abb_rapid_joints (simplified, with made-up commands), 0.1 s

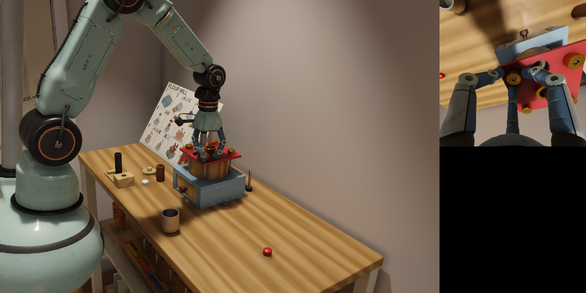R joints -2 16 112 0 44 -40, 430 12 168, 1 0 -100, 75 67 1, 35, tips 0 -26 146, 22 13 146, -22 13 146. Torso joints 283. Base. Camera -203 -941 641, 54 76 -36, 82 -57 5
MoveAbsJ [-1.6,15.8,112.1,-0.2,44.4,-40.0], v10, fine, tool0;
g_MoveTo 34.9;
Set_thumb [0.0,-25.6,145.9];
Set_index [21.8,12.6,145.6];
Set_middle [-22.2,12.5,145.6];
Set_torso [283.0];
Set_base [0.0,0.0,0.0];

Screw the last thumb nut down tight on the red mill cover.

MoveAbsJ [-1.3,15.9,111.9,-0.1,44.5,-42.3], v30, fine, tool0;
g_MoveTo 29.8;
Set_thumb [0.0,-23.0,146.1];
Set_index [19.7,11.7,146.2];
Set_middle [-20.0,11.6,146.2];
Set_base [-0.1,0.1,0.0];
